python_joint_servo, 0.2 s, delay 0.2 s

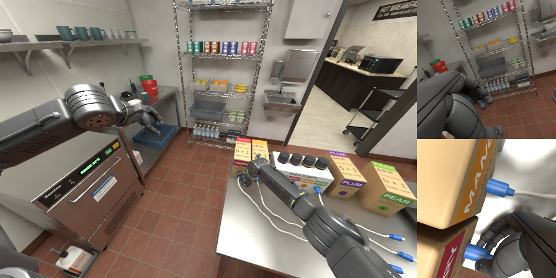R joints 57 9 -69 48 57 -60 149, 648 -23 57, 42 70 -58, -12 -59 -80, 11, tips 9 26 104, 21 50 106, 7 49 104, -8 36 47, -18 35 43. L joints 89 83 -66 131 67 -69 76, 475 289 431, 32 -31 -90, -92 -33 -21, 32, tips 13 -17 104, 20 -62 105, 5 -62 105, -8 -34 55, -18 -33 50. Torso joints 848. Base. Camera 129 24 683, 77 20 -60, 25 -97 0
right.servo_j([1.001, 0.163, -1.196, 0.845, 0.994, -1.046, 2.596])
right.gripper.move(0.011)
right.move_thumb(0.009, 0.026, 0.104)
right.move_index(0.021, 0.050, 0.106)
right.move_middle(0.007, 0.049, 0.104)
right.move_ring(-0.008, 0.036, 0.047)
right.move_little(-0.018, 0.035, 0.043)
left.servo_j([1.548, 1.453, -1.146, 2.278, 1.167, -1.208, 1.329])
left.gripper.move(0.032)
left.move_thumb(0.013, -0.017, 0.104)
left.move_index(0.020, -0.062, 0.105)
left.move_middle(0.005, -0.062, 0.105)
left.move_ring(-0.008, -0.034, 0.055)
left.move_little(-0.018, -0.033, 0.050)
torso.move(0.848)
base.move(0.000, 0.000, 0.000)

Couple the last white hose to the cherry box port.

right.servo_j([0.985, 0.202, -1.200, 0.933, 0.961, -1.051, 2.646])
right.gripper.move(0.000)
right.move_thumb(0.015, 0.049, 0.096)
right.move_index(0.017, 0.036, 0.100)
right.move_middle(0.004, 0.040, 0.101)
left.servo_j([1.548, 1.451, -1.146, 2.279, 1.166, -1.210, 1.330])
left.move_middle(0.005, -0.061, 0.105)
left.move_ring(-0.008, -0.033, 0.055)
left.move_little(-0.017, -0.033, 0.050)
base.move(0.001, 0.000, 0.000)
